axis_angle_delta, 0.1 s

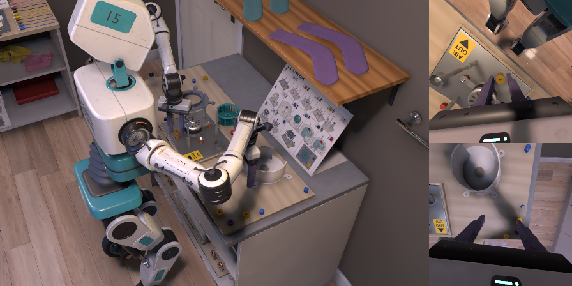R 380 -330 946, 0 0 -100, -11 -99 0, 91. L 292 83 861, 0 0 -100, -76 65 0, 36. Base. Camera -227 -1247 2142, 34 64 -69, 89 -46 0

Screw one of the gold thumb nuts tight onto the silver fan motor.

right position: 0.0 0.0 0.0
left position: 0.0 0.0 0.0; rotation: -0.05 0.00 -1.00 0.1; gripper: 0.0
base: 0.0 0.0 0.0
